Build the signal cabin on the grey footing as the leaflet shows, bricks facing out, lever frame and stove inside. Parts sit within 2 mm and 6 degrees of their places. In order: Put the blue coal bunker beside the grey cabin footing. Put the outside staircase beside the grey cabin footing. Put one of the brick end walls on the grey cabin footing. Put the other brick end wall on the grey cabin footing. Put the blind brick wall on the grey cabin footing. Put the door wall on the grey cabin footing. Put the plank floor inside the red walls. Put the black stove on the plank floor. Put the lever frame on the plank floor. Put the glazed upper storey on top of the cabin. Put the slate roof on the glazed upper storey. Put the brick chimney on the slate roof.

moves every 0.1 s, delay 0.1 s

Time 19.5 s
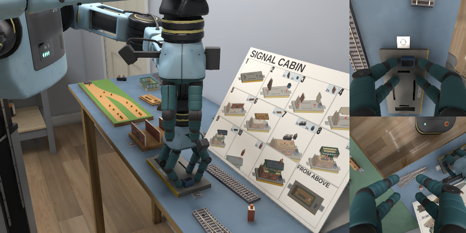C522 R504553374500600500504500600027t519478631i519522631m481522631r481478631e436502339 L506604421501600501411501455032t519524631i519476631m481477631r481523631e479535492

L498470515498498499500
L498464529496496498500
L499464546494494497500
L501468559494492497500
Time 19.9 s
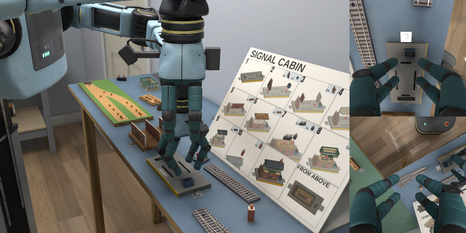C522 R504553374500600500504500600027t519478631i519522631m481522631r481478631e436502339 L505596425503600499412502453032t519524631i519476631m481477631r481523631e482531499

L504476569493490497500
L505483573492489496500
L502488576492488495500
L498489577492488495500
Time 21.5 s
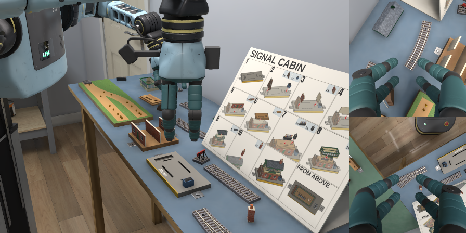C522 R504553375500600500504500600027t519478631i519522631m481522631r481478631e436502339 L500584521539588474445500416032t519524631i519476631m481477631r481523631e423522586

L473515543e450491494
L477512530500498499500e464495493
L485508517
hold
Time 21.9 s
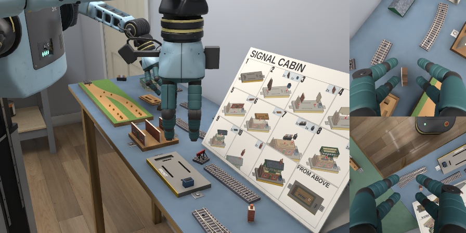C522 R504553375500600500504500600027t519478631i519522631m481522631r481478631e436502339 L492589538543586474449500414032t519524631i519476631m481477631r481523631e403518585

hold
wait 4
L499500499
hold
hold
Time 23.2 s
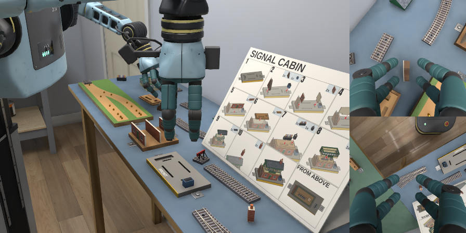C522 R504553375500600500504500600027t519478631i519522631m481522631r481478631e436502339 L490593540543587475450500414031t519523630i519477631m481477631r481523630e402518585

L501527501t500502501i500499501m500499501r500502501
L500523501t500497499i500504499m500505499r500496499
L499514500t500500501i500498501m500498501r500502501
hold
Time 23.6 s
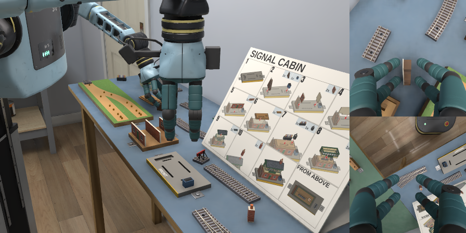C522 R504553375500600500504500600027t519478631i519522631m481522631r481478631e436502339 L491602540543587474449500414027t519523631i519480631m481480630r481521630e407519586

L499501500t500501501i500497501m500497501
hold
hold
Lt500494500i500505500m500505500r500495500
hold
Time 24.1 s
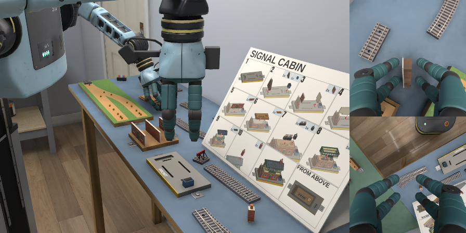C522 R504553375500600500504500600027t519478631i519522631m481522631r481478631e436502339 L490604540543587474449500414029t519522631i519478631m481478631r481522631e408519586

Li500505500m500505500
Lt500494500i500505500m500505500r500495500
Lt500494500i500505500m500505500r500495500
Lt500494500i500505500m500505500r500495500
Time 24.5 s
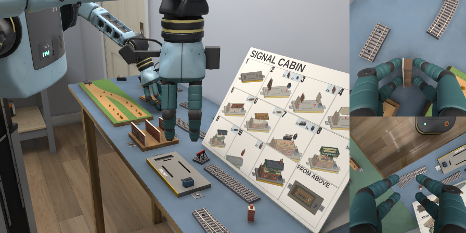C522 R504553375500600500504500600027t519478631i519522631m481522631r481478631e436502339 L491604540543587475449500414017t519516631i519483631m481483631r481517631e408519586

Lt500494500i500505500m500505500r500495500
Lt500498499i500503499m500502499r500499499
Lt500494497i500509496m500508497r500493497
Lt500491495i500515493m500514494r500487494
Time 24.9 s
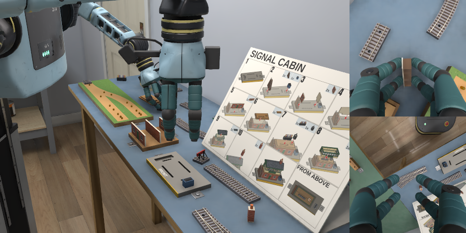C522 R504553375500600500504500600027t519478631i519522631m481522631r481478631e436502339 L490603540543587475449500414011t519512632i519485632m481486632r481514631e408519586

Lt500488495i500518492m500516493r500484493
Lt500489495
hold
hold
L500492496500499500500
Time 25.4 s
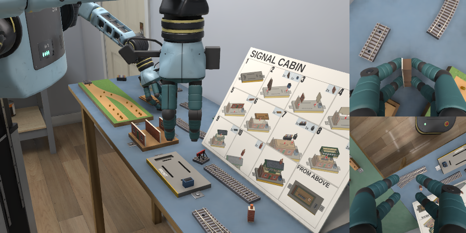C522 R504553375500600500504500600027t519478631i519522631m481522631r481478631e436502339 L491604540543587475449500414009t519511631i519486631m481487631r481512630e408519586

L503484491500497500500
L509474479500494500500
L515470467500490500500
L521472452500486500500
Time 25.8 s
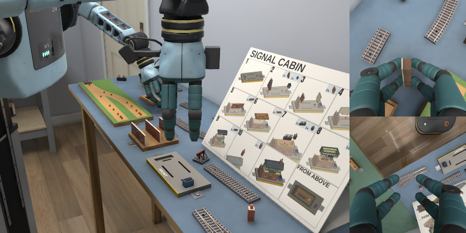C522 R504553375500600500504500600027t519478631i519522631m481522631r481478631e436502339 L492599537543587476452500413009t519511631i519486631m481487631r481512630e408519586

L524479441501482500500
L523484432501479499500
L519487427501477498500e601516476
L515487425500475498500
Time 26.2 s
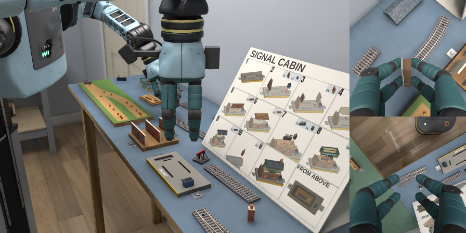C522 R504553375500600500504500600027t519478631i519522631m481522631r481478631e436502339 L499592519546587485468501405009t519511631i519486631m481487631r481512630e428524586

L511487424500474498500
L509488423500474499500
L506491423501475499500
L499495423501476499500e567514406
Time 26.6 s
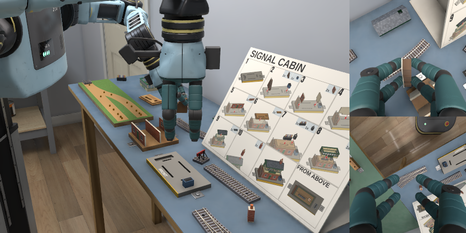C522 R504553375500600500504500600027t519478631i519522631m481522631r481478631e436502339 L504588495550587500497501400009t519511631i519486631m481487631r481512630e462529569

L490500423501476499500
L480504425500478500500e536508403
L474508428500480500500e524496404
L473512438500484499500e514485416
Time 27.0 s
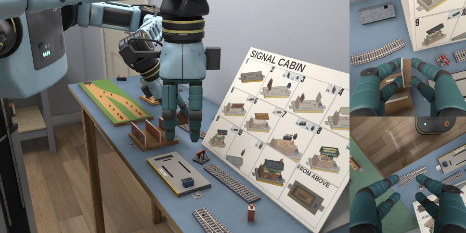C522 R504553374500600500504500600027t519478631i519522631m481522631r481478631e436502338 L503588469548587515525503403009t519511631i519486631m481487631r481512630e482534537

L476515450500487499500e506482430
L482519467499491499500e500489450
L489521481499495500500e498497470
L494520492
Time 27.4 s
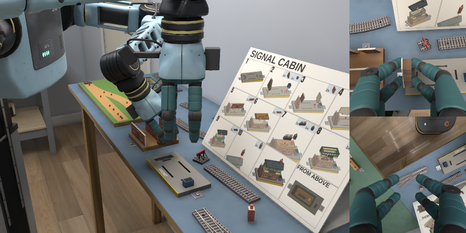C522 R504553374500600500504500600027t519478631i519522631m481522631r481478631e436502339 L495593451545586524542504409009t519511631i519486631m481487631r481512630e485530511

L497517498
L498510500
Lt500490496m500516492
hold
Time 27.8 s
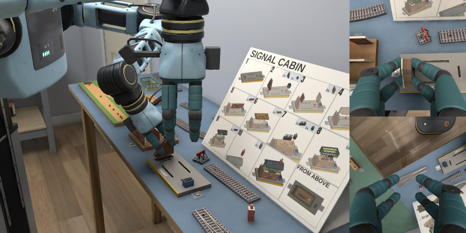C522 R504553374500600500504500600027t519478631i519522631m481522631r481478631e436502339 L494599449544586525543503410009t519511631i519486631m481487631r481512630e484531508

L499500501
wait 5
L499499502
hold
hold
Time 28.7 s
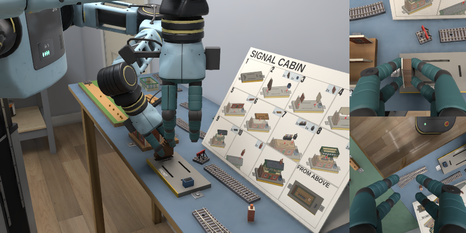C522 R504553374500600500504500600027t519478631i519522631m481522631r481478631e436502339 L494599449544586524543503410009t519511631i519486631m481488631r481512630e484531508

hold
L500500501499499502500
L500500501498499504500
L501500501497499506500
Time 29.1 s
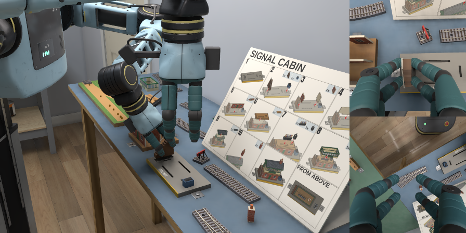C522 R504553374500600500504500600027t519478631i519522631m481522631r481478631e436502339 L494599449543587524544503410009t519511631i519486631m481488631r481512630e484531508

L501499501496500507500
L501500501
L500502501
L499503501
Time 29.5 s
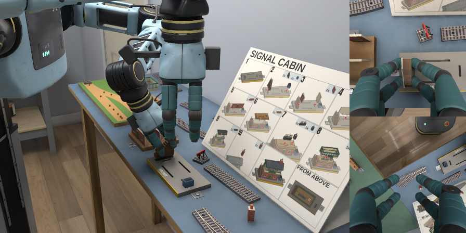C522 R504553374500600500504500600027t519478631i519522631m481522631r481478631e436502339 L494600449537591521544503410009t519511631i519486631m481488631r481512630e485531511

L500503501
L500502502
L501501502
L500501502501500498500
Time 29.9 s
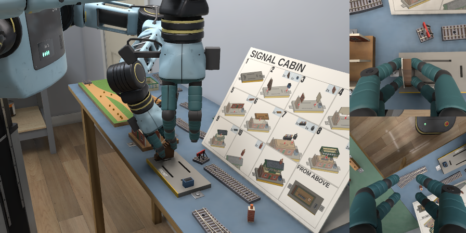C522 R504553374500600500504500600027t519478631i519522631m481522631r481478631e436502338 L494601449537591521544503410009t519511631i519486631m481488631r481512630e484532511

L498500500502500495500
L497501500503500493500
L497501499504500493500
L497503500503500495500
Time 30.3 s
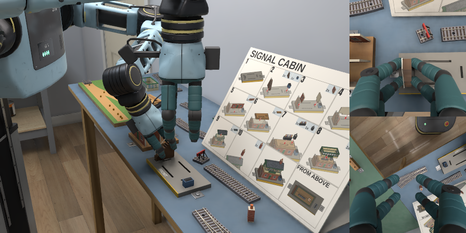C522 R504553374500600500504500600027t519478631i519522631m481522631r481478631e436502339 L494601449541588523544503410009t519511631i519486631m481488630r481512630e484532509

L498503500502500497500
L498503501
hold
hold
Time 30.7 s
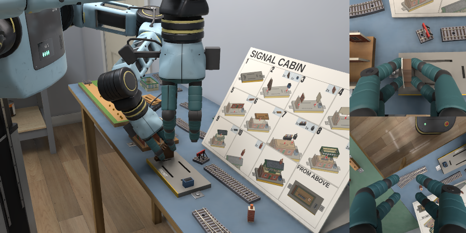C522 R504553374500600500504500600027t519478631i519522631m481522631r481478631e436502339 L494602449544586525544503410009t519511631i519486631m481488630r481512630e484532507

hold
Lt500493497i500514494m500512495r500489495
Lt500498499i500505498m500504498r500496498
Lt500501500i500499500m500499500r500501500
Lt500503500i500496500m500497500r500503500
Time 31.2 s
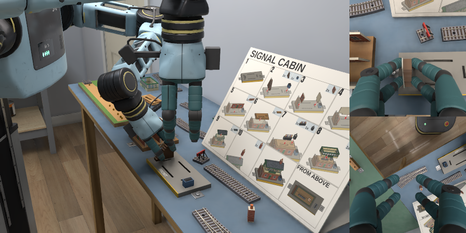C522 R504553374500600500504500600027t519478631i519522631m481522631r481478631e436502339 L494602449544586525544503410010t519512631i519486631m481487631r481513630e484532507

Lt500505500i500495500m500495500r500505500
Lt500508500i500493500m500493500r500507500
Lt500506500i500496500m500495500r500505500
Li500499500
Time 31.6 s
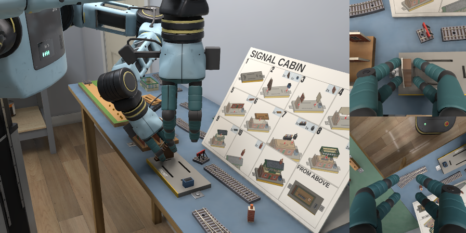C522 R504553374500600500504500600027t519478631i519522631m481522631r481478631e436502339 L494602449544586525544503410022t519518631i519480631m481481631r481518631e484532507

hold
hold
L499492501
L499482501500499500500
L499469501499496500500
